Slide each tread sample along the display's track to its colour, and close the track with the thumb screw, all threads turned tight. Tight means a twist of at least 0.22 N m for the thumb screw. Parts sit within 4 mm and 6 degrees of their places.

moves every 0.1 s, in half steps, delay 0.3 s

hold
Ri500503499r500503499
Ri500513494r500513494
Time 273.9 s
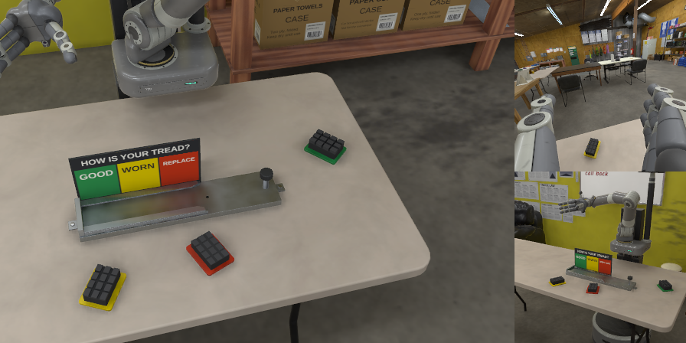C547 R392699508508507401402517493153t500408676i530590678m500590678r470590678e484680574

Ri500520490r500520490
Ri500528482r500528482
Ri500522485r500522485
Ri500515489r500515489
Ri500508494r500508494
hold
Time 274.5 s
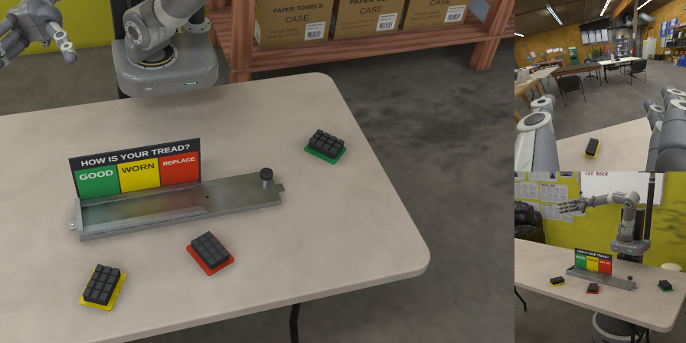C547 R392699508508507401402517493153t500407676i530613666m500590678r470613666e484680574

hold
B497500505
B490500518
B480499536
R502498506 B471499551
B466498559
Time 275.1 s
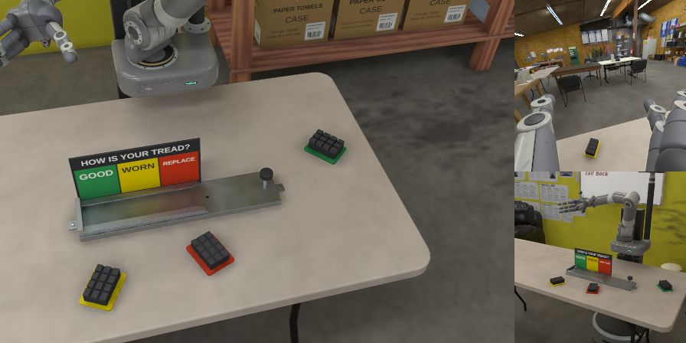C547 R392699508509507401402517493153t500407676i530624658m500590678r470624658e484680574

B464498563
B465498561
B469498554
B476499542
B485499525
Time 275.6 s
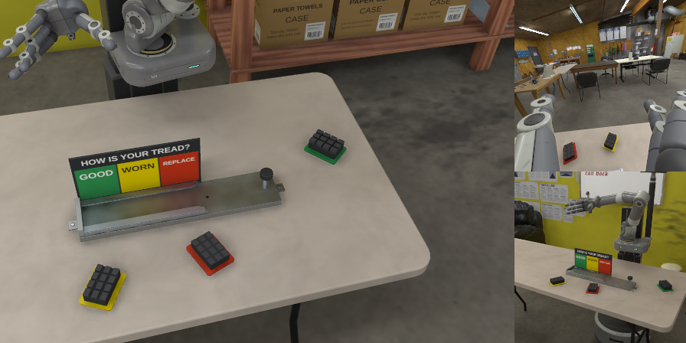C547 R413699517528507404405517474153t500407676i530624658m500590678r470624658e490680600

B494500510
R499500496
hold
hold
hold
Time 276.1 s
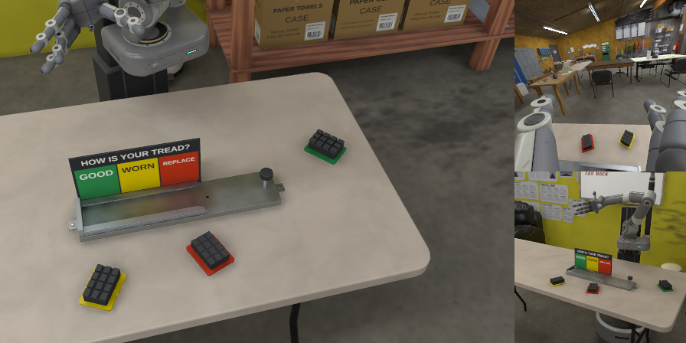C547 R425698526540507409409517461153t500407676i530624658m500590678r470624658e491680619

hold
R504502499t500501500m500499500
R517508494503498501500t500509500m500491500
R535516490503494503500t500512500m500488500
R558530490506490506500t500511500m500489500
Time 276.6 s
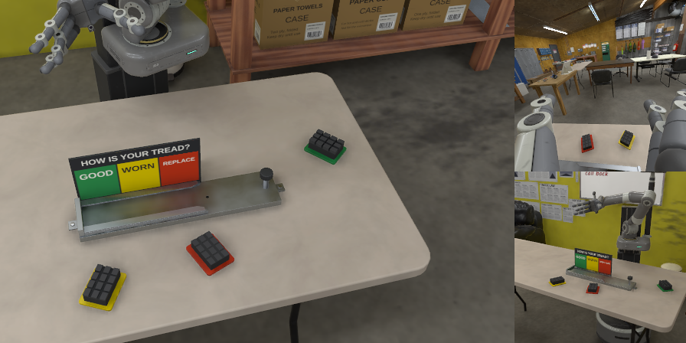C547 R425698526540507409409517461153t500407676i530624658m500590678r470624658e490680618

R575542495510488509500t500509499m500490499
R585548506511486513500t500507499m500489499
R586552516511482513500t500507499m500489499
R583554523514480514500t500507500m500488500
R580556527514480516500t500507500m500487500
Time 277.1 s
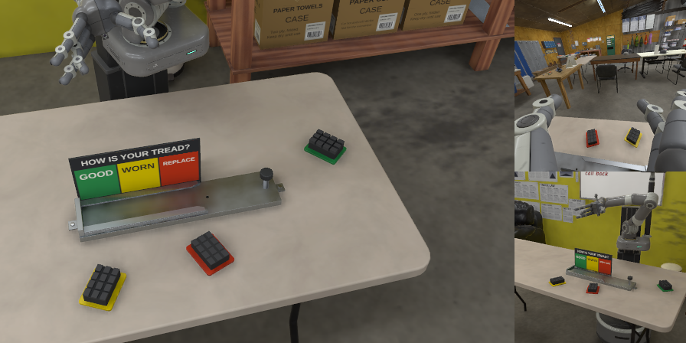C547 R437705524546514412411515456133t500420676i530624658m500576679r470624658e497685621

R580556529513478519500t500508500m500487500
R580556533513478519500t500508500m500494500
R577554536513478519500t500509500m500495500
R577556538513478519500t500509500
R577556538513480519500t500510500
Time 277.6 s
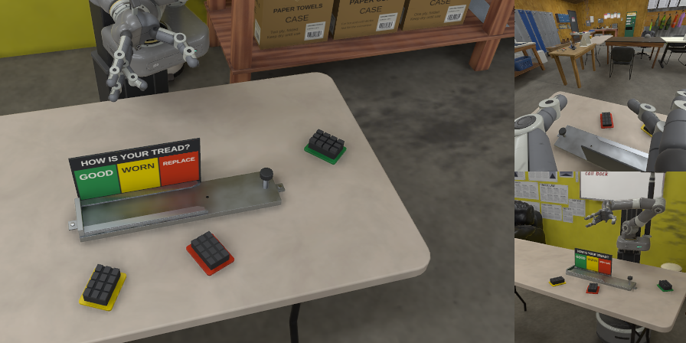C547 R461721531557531424419508442105t500430676i530624658m500558678r470624658e507692633

R575556539511480519500t500499500m500498500e530544549
R574556541509480520500t500506500i500499501m500485499r500499501
R573558544509482520500t500501500i500501499m500499500r500501499
R574558546509484518500t500505500
R573558544506484517500t500504500
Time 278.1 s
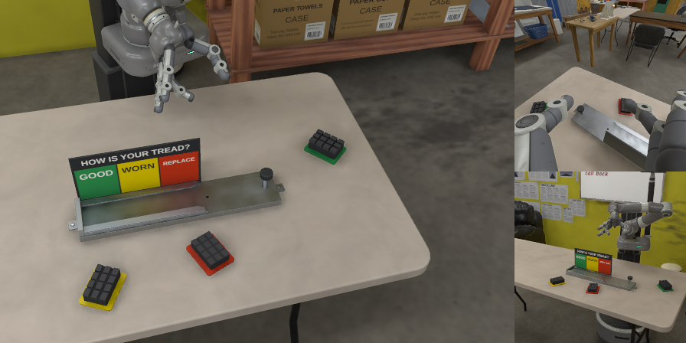C547 R483737542563550440430502428089t500441676i530624658m500553678r470624658e515702647

R573558544505486515500
R571558545504488511500i500502498r500502498e518586563
R572560547503492508500
R572562547
R570562547
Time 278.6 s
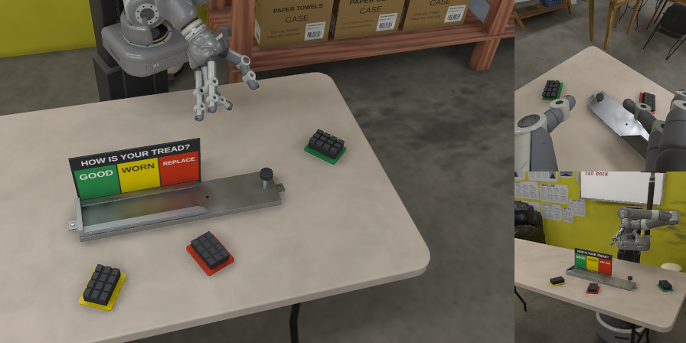C547 R503754555561565454442496418084t500444676i530623658m500551678r470623658e522720664

R568562548
R570564547e467640563
R569564545e456634560
R569566543e447584572
R569566543e445532583
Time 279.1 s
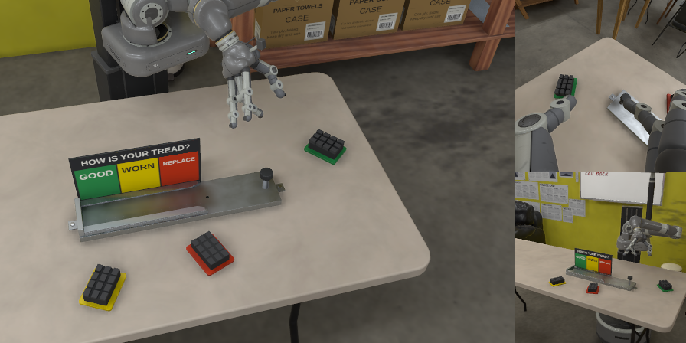C547 R523771568560567456445494417083t500445676i530623659m500552678r470623659e521753684

R567566540e450498580
R566570536e453498570
R564570530e461506546
R557566522e474496533
R539552509e487492517
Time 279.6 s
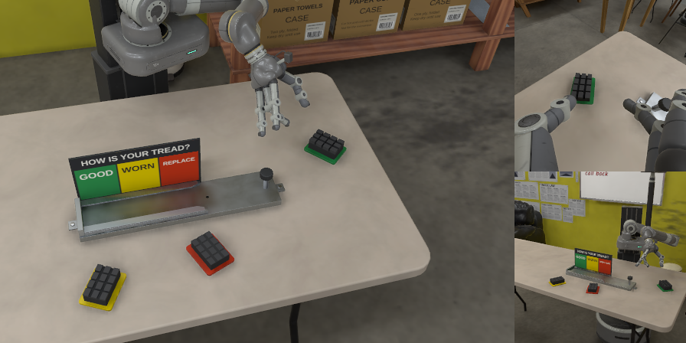C547 R543790580560567456445495417083t500445676i530623659m500552678r470623659e507773704

R523534500
R510516499
hold
hold
hold
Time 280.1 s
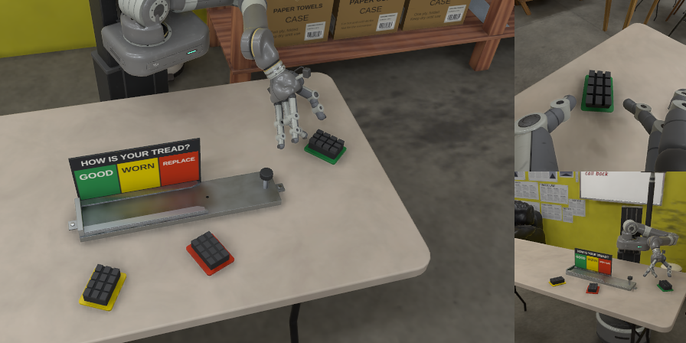C547 R556806585560567456445495417083t500445676i530623659m500552678r470623659e501774712

hold
hold
hold
R501498497
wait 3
R506514494t500505500i500502498m500495501r500502498e506488500
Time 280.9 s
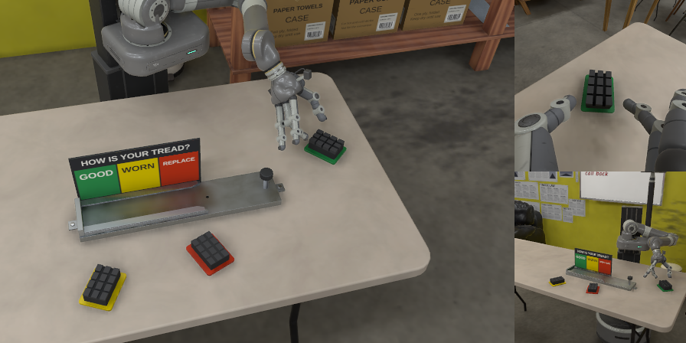C547 R556806584560567456445494417083t500445676i530623659m500552678r470623659e501774712

R517528488e513480493
R520536484m500495500e511494490
R519536487t500508500m500492500
R512532492t500512500m500489500
R507524495t500502500m500496500
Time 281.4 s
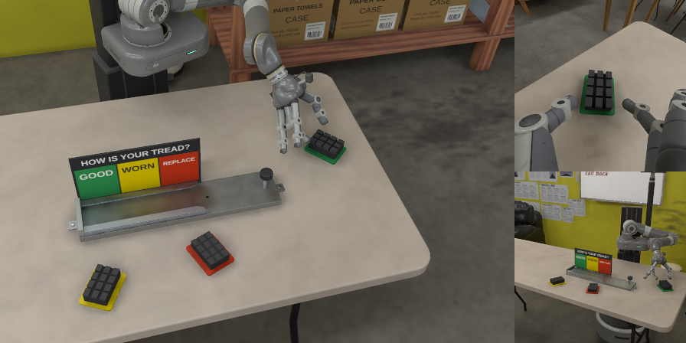C547 R558809583560567456445495416078t500448676i530622659m500549678r470622659e503771711

R501514497t500509498i500500499m500486497r500500499
Rt500505500i500503497m500497500r500503497
R500500500t500508499i500502498m500489498r500502498
Rt500514497i500500499m500481495r500500499
Rt500519496i500496503m500471491r500496503
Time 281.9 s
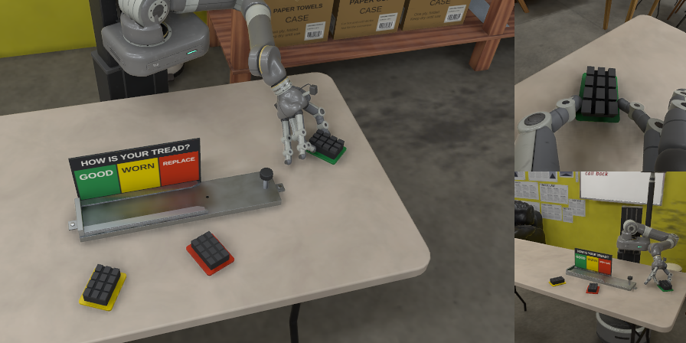C547 R561817581560567456445495416060t500456676i530621660m500539678r470621660e503775708

Rt500518495i500493505r500493505
Rt500520495i500495504m500471491r500495504
Ri500497502m500471491r500497502
hold
Ri500499500r500499500
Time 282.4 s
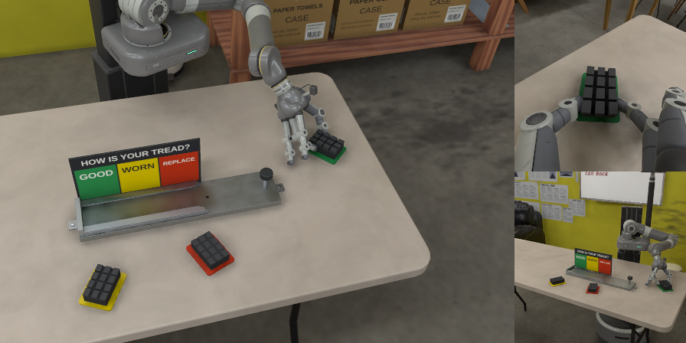C547 R561817581560567456445495416051t500460675i530612667m500534677r470612667e503775708

R499496498499502498500i500497502r500497502
R494484494499508498500i500495503r500495503
R485472486500516500500i500494503r500494503
R476460479500526500500i500497501r500497501
R470456475500532500500i500497501r500497501e500460513
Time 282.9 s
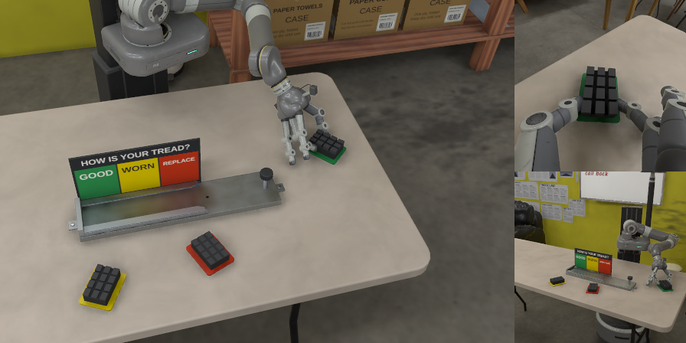C547 R561817581560567456445495417051t500461675i530608670m500534677r470608670e503775708

R469458473500534500500i500495502r500495502e500464511
R469464473500536500500e500466506
R469468473500536500500i500494503r500494503
R469472473500536500500
R473472471498536501500
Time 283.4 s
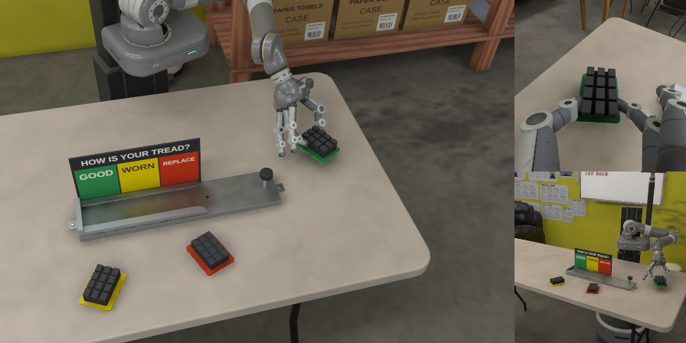C547 R555807575548567443426495433051t500461675i530601673m500534677r470601673e504765711

R473476471498536501500
R473478473500536500500
R472478474500536500500e513502483
R473480473500536500500
R473482473500536500500
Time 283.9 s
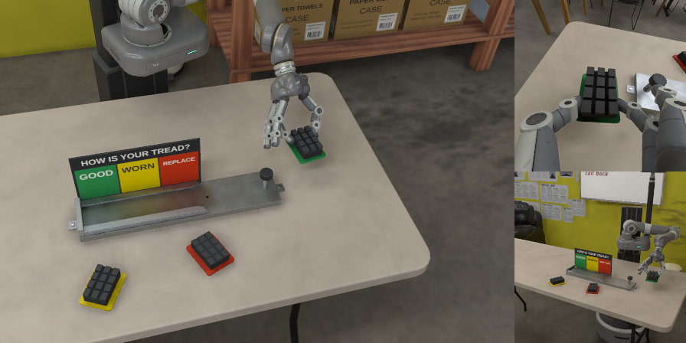C547 R546799567525567430408495462051t500461675i530595676m500534677r470595676e505757711

R473482473498534501500
R473484473498534501500
R473486473500536500500
R473488471500536500500
R472488470500534500500
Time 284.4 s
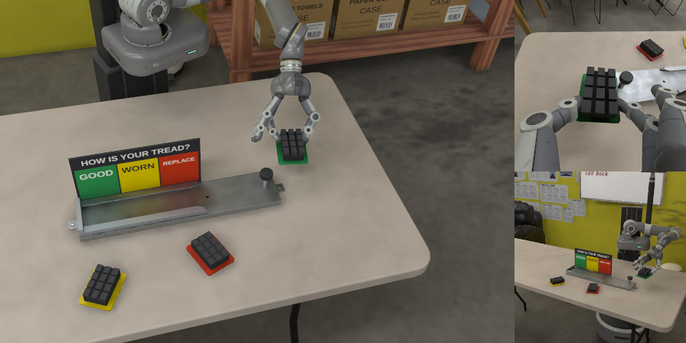C547 R538794559500567426400495495051t500461675i530595676m500534677r470595676e510758705

R471490472501534502500
R471490472500536500500
R472494470500536500500
R470496468500534500500
R470496468500534500500
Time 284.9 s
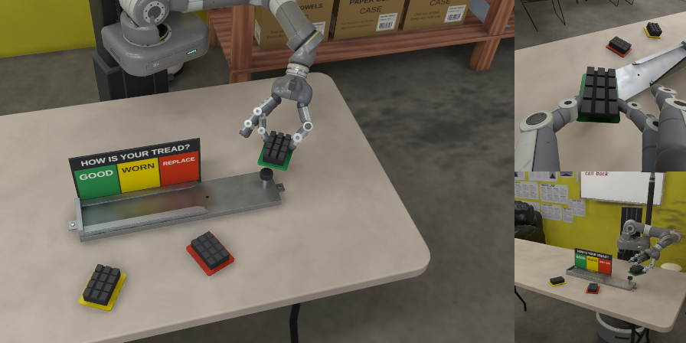C547 R530790551475567430405495529051t500461675i530595676m500534677r470595676e517761692

R470498468500534500500
R469504467500534500500
R468510465500534500500
R467514467500534500500
R468520469500534500500
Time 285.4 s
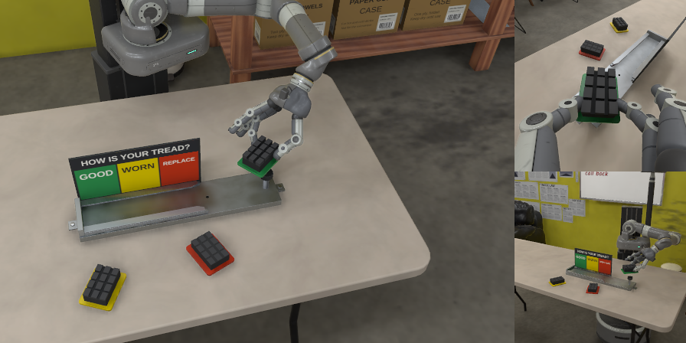C547 R521789543453567443420495560051t500461675i530595676m500534677r470595676e524761675

R470528468500534500500
R475538471500534500500
R479546476500534500500
R483552483500532500500
R489554487500528500500e492524437
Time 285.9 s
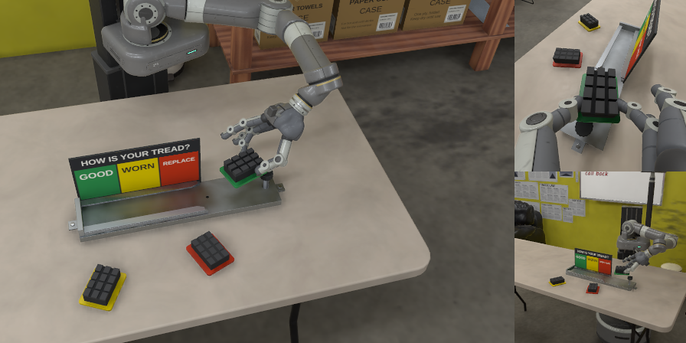C547 R512794534436567462445495583051t500461675i530595676m500534677r470595676e527761654

R495540493500520500500
R499526496500512500500
R500510500
hold
hold
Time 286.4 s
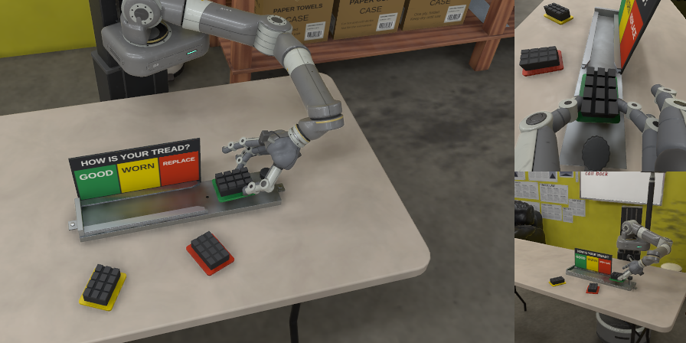C547 R508808530428567481471495595051t500461675i530595676m500534677r470595676e526766637

R498508501
R496516499
R493516498
R489510498
R479506495
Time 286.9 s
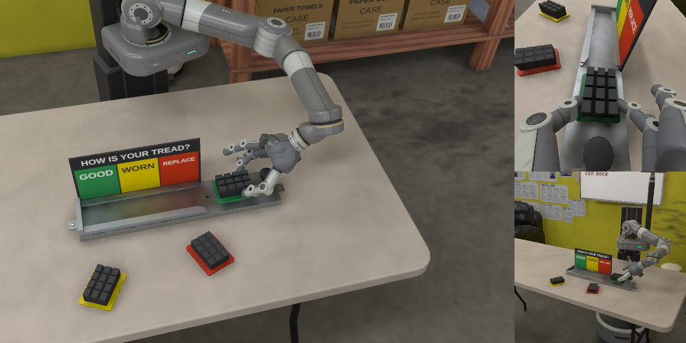C547 R508810530428567483472495596051t500461675i530595676m500534677r470595676e525767635

R475502494
R468502492
R464502489
R464502489
R462502490
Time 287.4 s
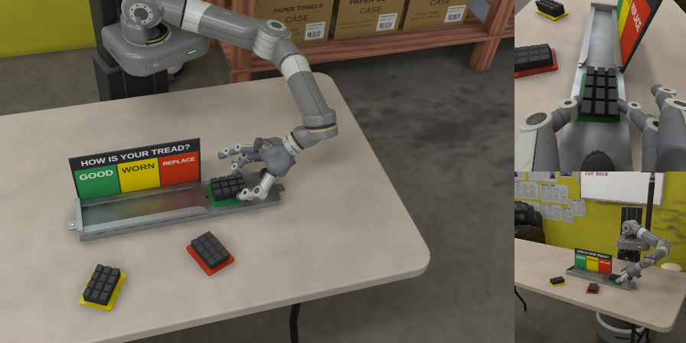C547 R503812529428567483472495596051t500461675i530595676m500534677r470595676e525769636

R462502490
R462502490
R464502489
R469502492
R482502496
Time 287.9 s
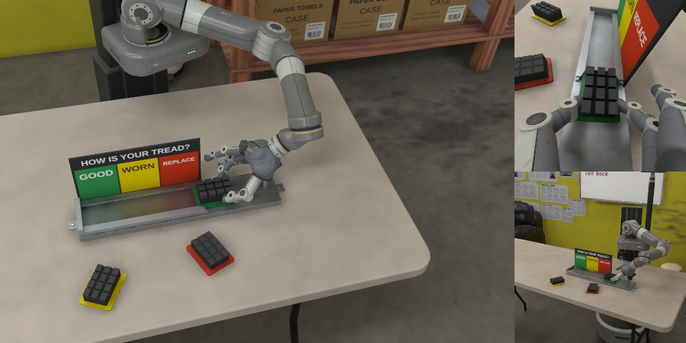C547 R494812526428567483472495596051t500461675i530595676m500534677r470595676e525770635

R493502498
hold
hold
R500500500
hold
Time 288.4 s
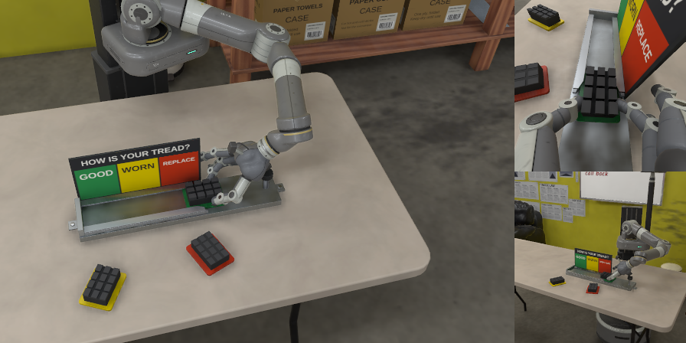C547 R488812525428567483472495596051t500461675i530595676m500534677r470595676e524771634

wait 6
Rt500519496i500499500m500472491r500499500
Rt500509499m500486497
Rt500499500i500501500m500500501r500501500
Rt500498500i500501500m500502500r500501500
Rt500497500m500503500
Rt500497500m500503500
Rt500497500m500503500
Ri500503498m500504500r500503498
Rt500499500i500516491r500516491
Ri500522487r500522487
Ri500522486r500522486
R512498504i500514490m500501500r500514490
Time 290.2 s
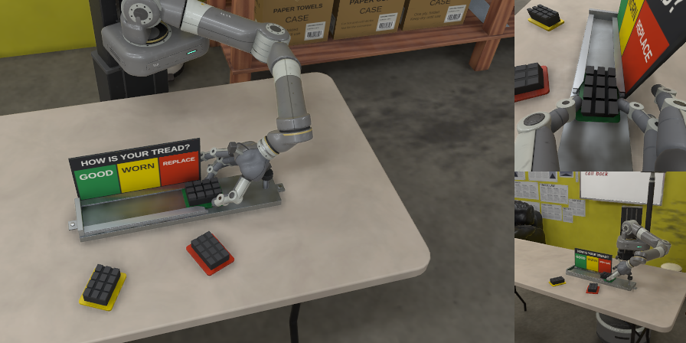C547 R488812525428567483472495596060t500456676i530596676m500539678r470596676e524771634

R533498509i500507494r500507494
R545496512i500505496r500505496
R543496512500502500500i500504496r500504496
R529496517
R511498524
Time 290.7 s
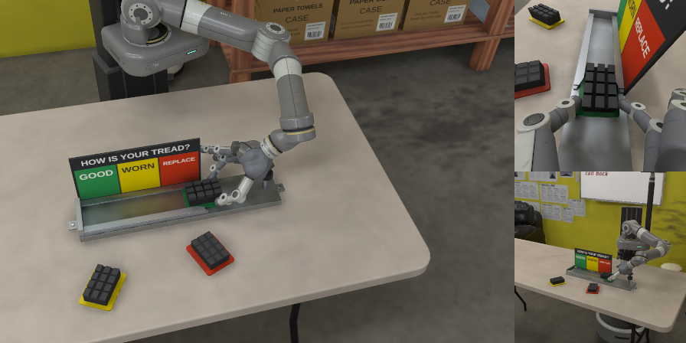C547 R491812526428567483472495596063t500456676i530621661m500541678r470621661e524771635

R496498531
R489500540
R481500535
R475500520
R470502504
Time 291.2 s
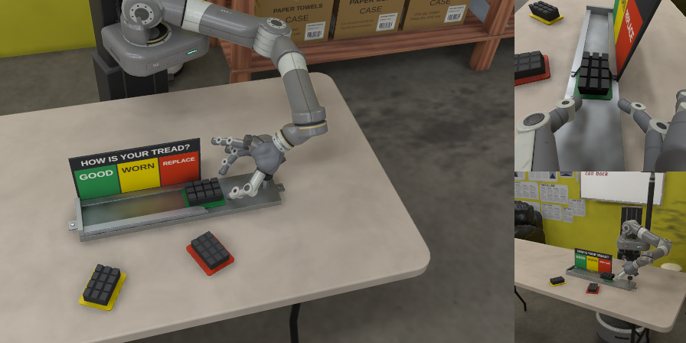C547 R497811532428567483473495596063t500456676i530624657m500542678r470624657e525769640

R464500494
R461500493
R463500492
R476500494500500500500
R490500495
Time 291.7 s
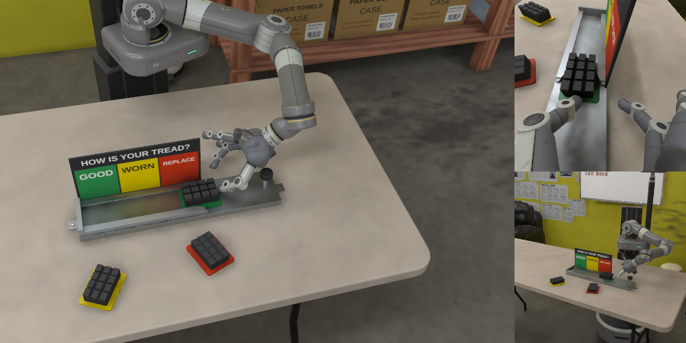C547 R490811536428567483473495596063t500456676i530625657m500542678r470625657e525771645

R497500499
hold
hold
hold
R508484497t500495500m500506500
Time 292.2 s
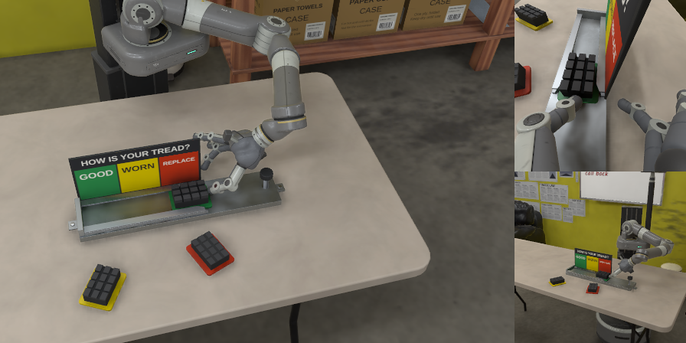C547 R484811535428567483473495596063t500456676i530625657m500542678r470625657e525772645

R515466495t500490500m500511500
R524442489
R528424484
R525412474
R513408466e501444461
R499408456500494500500
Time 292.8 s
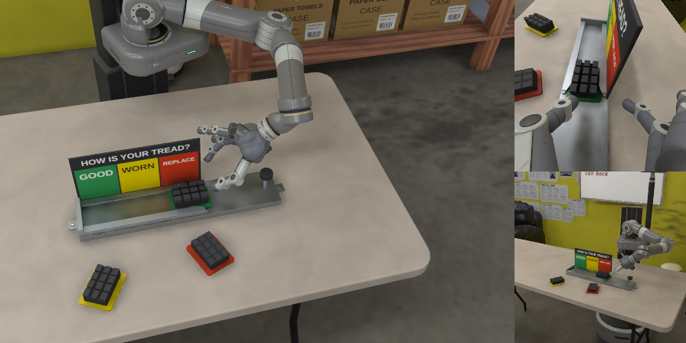C547 R488802533428567483473495596080t500448676i530625657m500551678r470625657e526766643

R483416447500486500500
R466428440499480498500
R451440435499476498500
R440454432499474498500
R433470431499470498500
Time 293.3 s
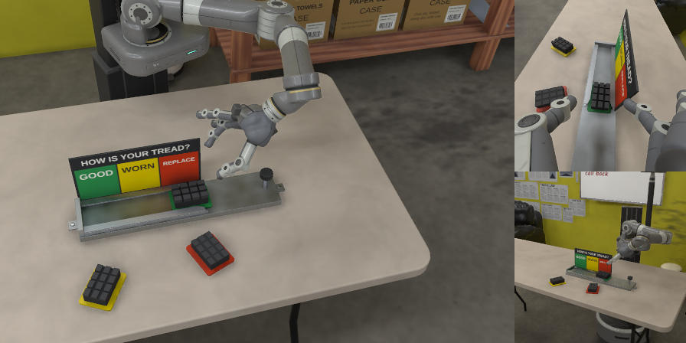C547 R489777521429567478466494594083t500446676i530625657m500552678r470625657e526750633

R426484431499468498500
R423496432499468498500
R421506433500466500500
R420516435499466498500e486474467
R421526439499466498500e482462466
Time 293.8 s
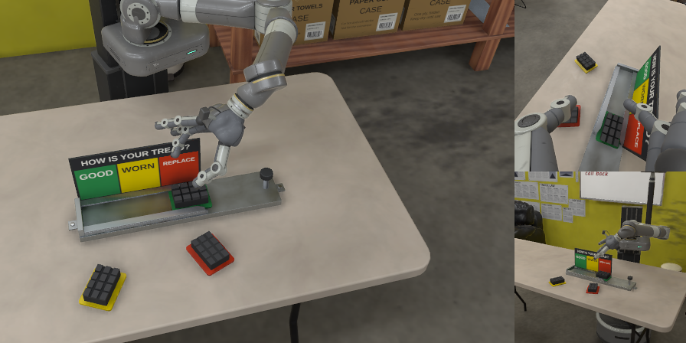C547 R471768501439569462443494582083t500446676i530625657m500552678r470625657e524740625

R420534442499464498500e475450460
R423544445499466498500e465440451
R425554446499468498500e457436445
R431562448499468498500
R434570453499468498500
